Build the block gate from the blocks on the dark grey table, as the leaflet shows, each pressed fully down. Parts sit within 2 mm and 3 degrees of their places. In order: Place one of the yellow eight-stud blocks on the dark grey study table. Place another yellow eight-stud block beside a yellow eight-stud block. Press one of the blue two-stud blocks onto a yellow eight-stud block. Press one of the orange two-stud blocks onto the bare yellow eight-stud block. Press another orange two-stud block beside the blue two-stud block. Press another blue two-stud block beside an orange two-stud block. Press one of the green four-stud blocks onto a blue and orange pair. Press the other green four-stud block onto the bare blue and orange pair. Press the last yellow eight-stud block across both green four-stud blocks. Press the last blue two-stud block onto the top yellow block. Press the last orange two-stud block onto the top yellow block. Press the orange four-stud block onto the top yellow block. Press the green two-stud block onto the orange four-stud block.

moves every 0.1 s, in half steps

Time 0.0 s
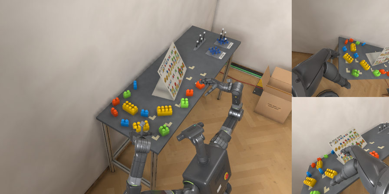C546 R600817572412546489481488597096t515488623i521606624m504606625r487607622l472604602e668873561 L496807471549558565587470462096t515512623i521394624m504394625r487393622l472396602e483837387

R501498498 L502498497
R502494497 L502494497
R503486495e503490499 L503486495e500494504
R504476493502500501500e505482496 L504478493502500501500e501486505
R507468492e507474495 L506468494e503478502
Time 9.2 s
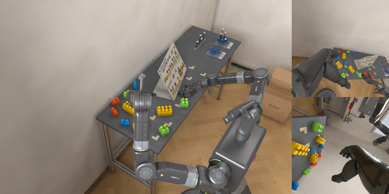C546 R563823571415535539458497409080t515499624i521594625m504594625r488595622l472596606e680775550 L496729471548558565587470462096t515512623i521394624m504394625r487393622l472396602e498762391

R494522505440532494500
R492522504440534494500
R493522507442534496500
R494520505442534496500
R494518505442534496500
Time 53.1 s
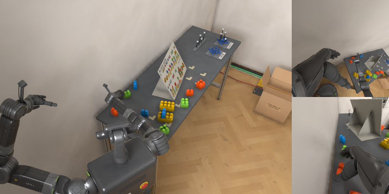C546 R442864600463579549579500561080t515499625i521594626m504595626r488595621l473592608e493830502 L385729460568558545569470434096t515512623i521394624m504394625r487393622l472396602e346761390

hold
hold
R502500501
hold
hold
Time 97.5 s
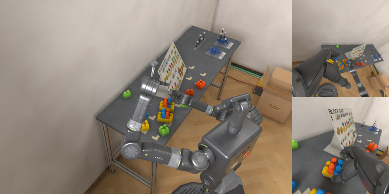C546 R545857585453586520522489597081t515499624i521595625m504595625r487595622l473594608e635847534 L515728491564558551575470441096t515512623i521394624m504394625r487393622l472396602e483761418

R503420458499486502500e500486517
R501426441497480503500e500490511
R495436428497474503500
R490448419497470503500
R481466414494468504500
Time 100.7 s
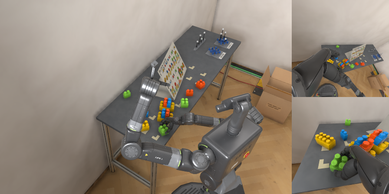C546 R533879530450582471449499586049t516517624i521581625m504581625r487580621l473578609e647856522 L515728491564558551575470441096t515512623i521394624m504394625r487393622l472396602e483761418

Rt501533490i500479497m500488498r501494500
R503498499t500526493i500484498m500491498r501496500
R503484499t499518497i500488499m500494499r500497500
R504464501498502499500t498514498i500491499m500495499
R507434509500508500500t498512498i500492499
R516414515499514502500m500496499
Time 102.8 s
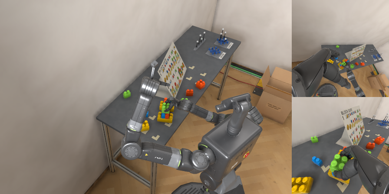C546 R537853560443582508511499599050t515515624i521580626m504580625r487580622l473576609e631852525 L515728491564558551575470441096t515512623i521394624m504394625r487393622l472396602e483761418

hold
Rt501527494m500492498
Rt501526494
hold
hold
R504498500498504499500e497496503
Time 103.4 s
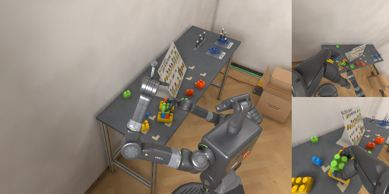C546 R537852560443582508512499599050t515515624i521580625m504580625r488580621l473576609e631852525 L515728491564558551575470441096t515512623i521394624m504394625r487393622l472396602e483761418

R504500500496508500500e493498502
R503504499t501525495i499486498m500493499
R503508499
R503510499
R504512501t501524495i500487498r500497500
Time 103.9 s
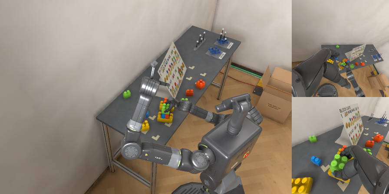C546 R537855560443582508515500599050t515515624i521580625m504580625r488580621l473576609e631852525 L515728491564558551575470441096t515512623i521394624m504394625r487393622l472396602e483761418

R504514501
R503514499
R503514499
R503510499
hold
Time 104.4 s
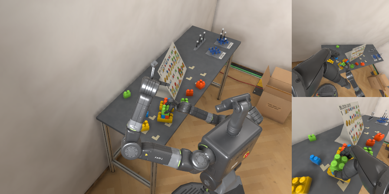C546 R537858560443582508515500599050t515515624i521580625m504580625r488580622l473576609e632853524 L515728491564558551575470441096t515512623i521394624m504394625r487393622l472396602e483761418

hold
hold
R502502501
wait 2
R502500501t501518497i500490499m500494499r500497500
R502498501t500506500i500497500m500498500r500499500
Rt500499500i500501500m500501500r500501500l500501500
Rt500499500m500502500r500502500l500502500
Rt500499500i500502500m500502500r500503500l500503500
Rt500498500i500502500m500503500r500503500l500503500
Rt500494500i500506500m500505500r500506500l500507500
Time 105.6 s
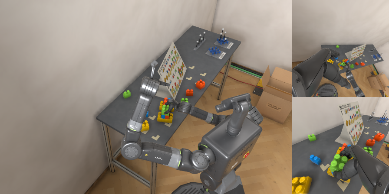C546 R537858560443582508515500599056t516512625i521583625m504583626r488583622l473579609e632853524 L515728491564558551575470441096t515512623i521394624m504394625r487393622l472396602e483761418

Rt500489500i500511500m500510500r500510500l500514499
Rt499488500i500511500m500511500r500511500l500515497
Ri500506500m500507500
hold
R504492500t500499500
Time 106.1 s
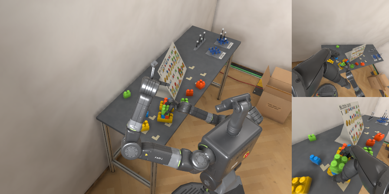C546 R537858560443582508515501599080t515499625i521594626m504594626r488595622l473592608e632853524 L515728491564558551575470441096t515512623i521394624m504394625r487393622l472396602e483761418

R504466500
R506438502
R521430512500498500500e494478528
R543438527500496500500e519480535
R565466548500494500500e552488532
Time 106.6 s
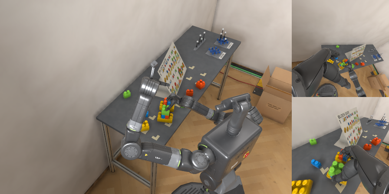C546 R541845562443582508514500599080t515499625i521594626m504594626r488595622l473592608e632849529 L515728491564558551575470441096t515512623i521394624m504394625r487393622l472396602e483761418

R577496561500492500500e577496527
R581518569500492500500e593496520
R578528572500492500500e593494514
R571530572500494500500e586490509
R570534571500494500500e583488506
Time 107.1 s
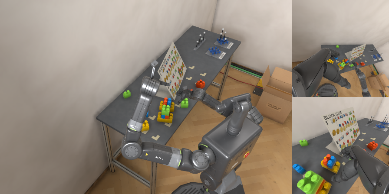C546 R561849579443582503507500600080t515499625i521594626m504594626r488595622l473592608e654848533 L516728491564558551575470441096t515512623i521394624m504394625r487393622l472396602e483761418

R570538571e577486501
R566542570502496501500e568486500
R555546559
R541548545500498500500
R521540523
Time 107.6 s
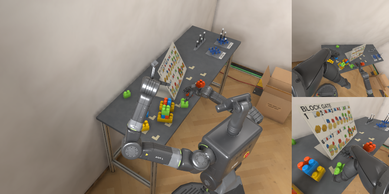C546 R576861595443582501503500600080t515499625i521594626m504594626r488595622l473592608e670845532 L516728491564558551575470441096t515512623i521394624m504394625r487393622l472396602e483761418

R508530507
R501514498
hold
R501500498
hold
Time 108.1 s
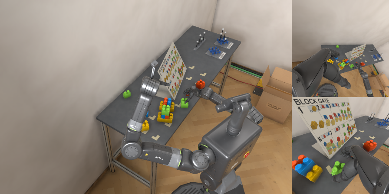C546 R577865596443582502503500600080t515499625i521594626m504594626r488595622l473592608e671846531 L516728491564558551575470441096t515512623i521394624m504394625r487393622l472396602e483761418

hold
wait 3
R499496497
hold
hold
hold
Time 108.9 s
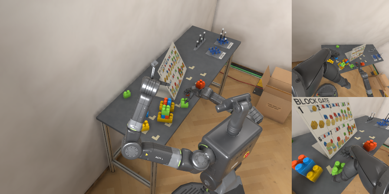C546 R577865596443582501503500600080t515499625i521594626m504594626r488595622l473592608e670846531 L516728491564558551575470441096t515512623i521394624m504394625r487393622l472396602e483761418

R498524499t500504500i500495500m500495500r500495500l499493501
R497550501502500501500t500510500i500489500m500489500r500489500l499488501
R498562499t500511500i500489500m500488500r500488500l499489500
R501554498t500510500i500489500m500488500r500488500
R501536498t500510500i500495500m500495500r500495500l500500499
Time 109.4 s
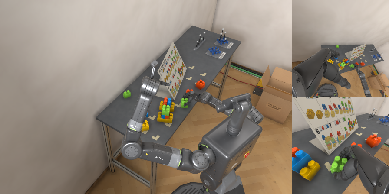C546 R577878596443582502503500600055t515511625i521581626m504580626r488581622l472579609e670849527 L516728491564558551575470441096t515512623i521394624m504394625r487393622l472396602e483761418

R501518498t500503500i500495500m500495500r500495500l500499500
Rt500505499i499496499m500497499r500494500l500497500
Rt501523496i499487498m500492498
Rt503541489i499479496m501489497r500495499
Rt503545486i500478495m501488497r500494499
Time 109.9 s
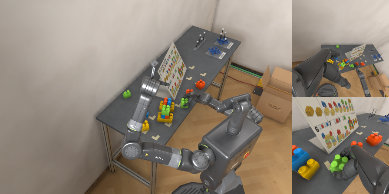C546 R577879596443582502503500600050t516513624i521578625m504578625r487577622l472576609e669850526 L516728491564558551575470441096t515512623i521394624m504394625r487393622l472396602e483761418

Ri500476495m501486497l500499500
Rt501538489i500478495r500494499l500496500
R500496500t500531493i499481497m500488498r500495499
R500482500t499523496i499486498m500491498r500497499
R498462499t498517498i500490499m500493499
R489436496t498512498i500492499m500494499r501498500e493484523
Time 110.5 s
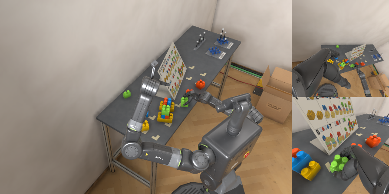C546 R576874596443582502503500600050t515512625i521578625m504578626r487577621l472573609e669849527 L516728491564558551575470441096t515512623i521394624m504394625r487393622l472396602e483761418

R473418492500502500500t498510499i500494500m500496500r501499500e477482528
R457412488500504500500e453488529
R444412485500506500500t500516498i500492499m500495499e434492529
R432420483500508500500t501523496i500489498m500493498r500498500
R422426481500508500500t501523497
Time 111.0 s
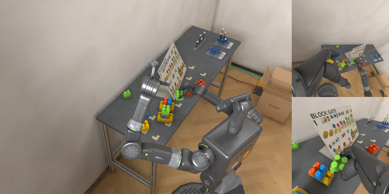C546 R562852593443582505509500600050t514512624i521577626m504578626r488578622l472573609e656846535 L516728491564558551575470441096t515512623i521394624m504394625r487393622l472396602e483761418

R413446476500508500500
R411464471502508501500t501521497r500497499
R421492471502506501500
R436514476502504501500
R466528487e474502490
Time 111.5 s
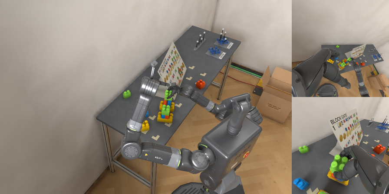C546 R542849588443582509514499599050t515512624i521577625m504577626r488578621l472573609e634845535 L515728491564558551575470441096t515512623i521394624m504394625r487393622l472396602e483761418

R489526496500502500500
R504518501
hold
hold
hold
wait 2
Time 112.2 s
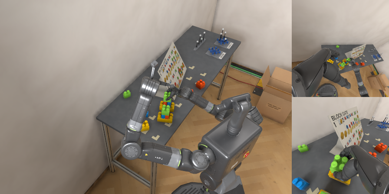C546 R541852588443582509515499599050t515512624i521577625m504577626r488578621l472573609e634846534 L515728491564558551575470441096t515512623i521394624m504394625r487393622l472396602e483761418

hold
R504498500
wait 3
R504500500500502504500
R507502498500504506500
R507506498
R504506500
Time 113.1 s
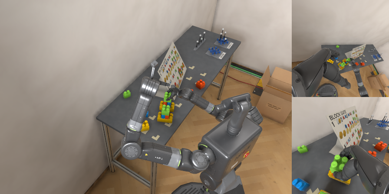C546 R542853588441580510516499599050t515512624i521577625m504577626r488578621l472573609e635847533 L515728491564558551575470441096t515512623i521394624m504394625r487393622l472396602e483761418

R502510501
R503512499
R501514498
R503514499
R503514499
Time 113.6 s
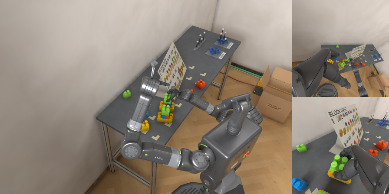C546 R542857588441580510516499599050t515512624i521577625m504577626r488577621l472573609e636848532 L515728491564558551575470441096t515512623i521394624m504394625r487393622l472396602e483761418

R503510499
R503504499
R503502499
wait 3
R503500499t500511499i500495499m500496499r500499500
R503498499t500501500i500500501m500499500r500500501
Rt500499500i500501500m500501500r500501500l500501500
Rt500498500i500501500m500502500r500502500l500502500
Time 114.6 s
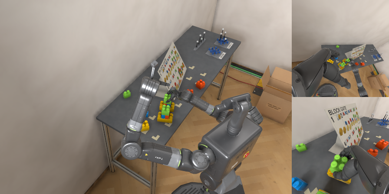C546 R542858588441580510516499599052t515511624i521579626m504578626r488578622l472573609e636848532 L515728491564558551575470441096t515512623i521394624m504394625r487393622l472396602e483761418

Rt500498500i500502500m500502500r500503499l500503500
Rt500498500i500503500m500503500r500503500l500504500
Rt500494500i500509500m500509500r500509500l500513500
Rt500489500i500513500m500514500r500513500l500519498
Rt500491500i500511500r500512500l500516498
hold
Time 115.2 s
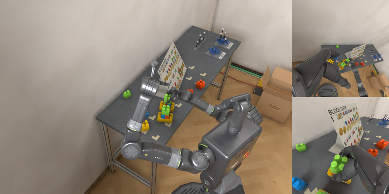C546 R542858588441580510516499599077t515500625i521592626m504592626r488592621l472593608e636848532 L515728491564558551575470441096t515512623i521394624m504394625r487393622l472396602e483761418

Rt500499500l500503499 Lt500499500i500501500m500501500r500501500l500501500
R503476499 L498512506499504502500t500494501i500506501m500507500r500507500l500505503
R503446499 L487534517500510506500t500489501i500507501m500512500r500512500l500508504
R510428495500492500500e501478526 L478560530500518511500t500492501i500507501m500505500r500506500
R526428486500482500500e525480531 L470580540499524515500t500495500i500506500m500505500r500505500l500501501
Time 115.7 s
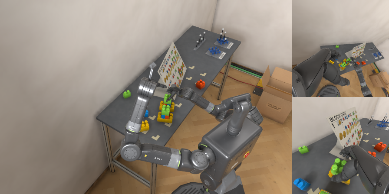C546 R543849587441580509514499599080t515499625i521594626m504594626r488595622l472596607e635846534 L513736494565561546572473436085t515503624i521402625m504403625r488403622l472403606e481766418

R544442480500472500500e550486527 L472590547500526517500t500494501i500504501m500502500l500501501
R552462475500466500500e565490520 L478594547502528518500t500499500i500499500m500501500r500501500l500498499
R562478472500464500500 L482594547502530518500i500501500m500501500r500501500l501502501
R567484470500462500500 L484596548502530518500i500501499
R573490463500462500500 L484596549503526516500
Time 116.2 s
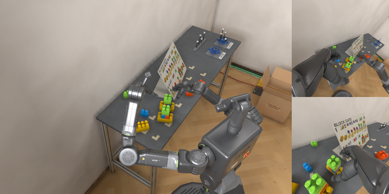C546 R556840580441581492485499599080t515499625i521594626m504594626r488595622l472596607e653843538 L506761507565570530555484418079t515500624i521406626m504405625r488405622l472403606e479782420

R577494459500462500500 L484594549503524514500
R583500456499462497500 L484596548504520512500
R587502456499462497500 L484598543505516510500
R590506455500462500500 L483600539504512508500
R590508455500462500500 L485602535504512506500e506546500
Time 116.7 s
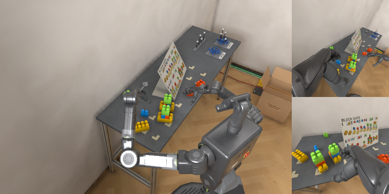C546 R577840567448581473453499588080t515499625i521594626m504594626r488595622l472596607e681837534 L502788519562576521541491409080t515501624i521406625m504405625r488405622l473404607e480796423

R587508456498462499500 L484602530502510505500
R587508456498462499500 L483604528502508505500
R584510457500462500500e578464457 L485604529502508505500
R584516459500462500500e561478450 L485606529502508505500
R581522460500462500500e547494447 L484604526502506505500
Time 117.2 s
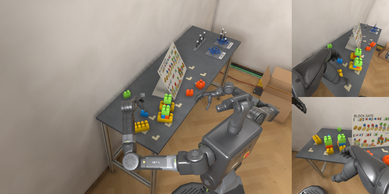C546 R600843554461582458426499567080t515499625i521594626m504594626r488595622l472596607e703828523 L498816527560578517533495406080t515501624i521406625m504405625r488405622l473404607e483808424

R581526462501462498500e537502448 L484604526502506505500
R568528466499468497500 L484606526502508505500
R553526473499474497500 L483604528503508503500
R532518484498484499500 L484604526503506503500
L484604526502506505500
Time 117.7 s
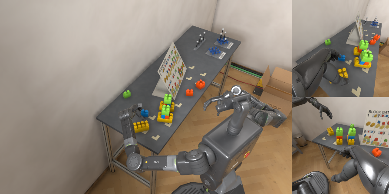C546 R616849546473582449411499546080t515499625i521594626m504594626r488595622l472596607e709829513 L494844535559580515527498404080t515501624i521406625m504405625r488405622l473404607e489820429

R503500499 L486598520502504505500
R500500500501500498500 L489588517503504503500
R501498498 L492566510
L497542503
L498518499
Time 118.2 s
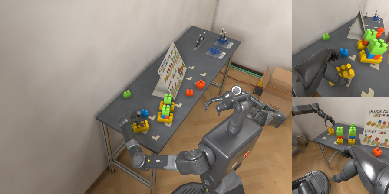C546 R616850546474582449411500546080t515499625i521594626m504594626r488595622l472596607e709829513 L491865539557581514523500403080t515501624i521406625m504405625r488405622l473404607e494827435

hold
hold
hold
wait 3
R497500497 L499500497
L496500499
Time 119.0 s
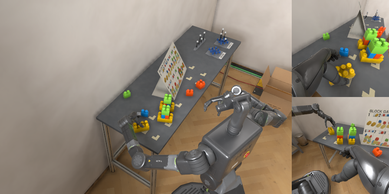C546 R616850546474582449411500546080t515499625i521594626m504594626r488595622l472596607e709829513 L491866539557581514524500403080t515501624i521406625m504405625r488405622l473404607e495827435

R497498497
hold
hold
L501522496t500499500i500503500m500501500r500501500l500501500
L504546495t500493500i500508500m500507500r500507500l500506502
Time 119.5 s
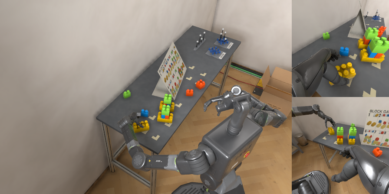C546 R616850546474582449411500546080t515499625i521594626m504594626r488595622l472596607e709829513 L491869539557581514524500403078t515500624i521408625m504406625r488406622l473405607e495828436

L504560495t500488500i500513500m500512500r500512500l500509502
L501554498500500500500t500488500i500513500m500512500r500512500l500510502
L501538498t500489500i500506500m500512500r500512500l500508501e507506509
L501518498t500497500i500505500m500505500r500505500l500506500
L498504499t500502500i500500501m500505500r500504500l500505500
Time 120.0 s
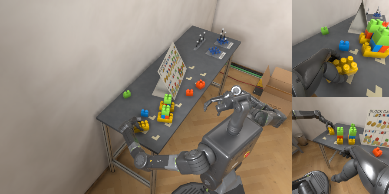C546 R616850546474582449411500546080t515499625i521594626m504594626r488595622l472596607e709829513 L492879539557581514524500403053t516488625i521420625m504420625r488421622l473418609e498831437

Lt500484498i500509499m500503499r500502500l500505500
Lt502465492i499517497m500507498r500504499
Lt503453485i499524494m500510497r500506499
Lt503457487i499523495l500502500
Lt502459487i500525494m500513497
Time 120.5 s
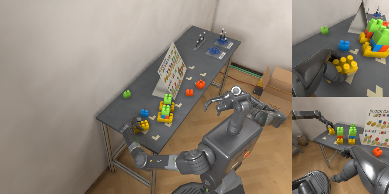C546 R616850546474582449411500546080t515499625i521594626m504594626r488595622l472596607e709829513 L492879539557581514524500403049t516486624i520422625m504421625r487422621l472422609e498831437

L499496497t501465491i500521496m500511498r501505499
L499482497t500473494i500516497m501509498r501504500
L502462501t499480496i500512498m501506499r500502500
L510440514500490500500t498485498i500510499m501505500
L520426527500478500500t498488499i501507500m500503500
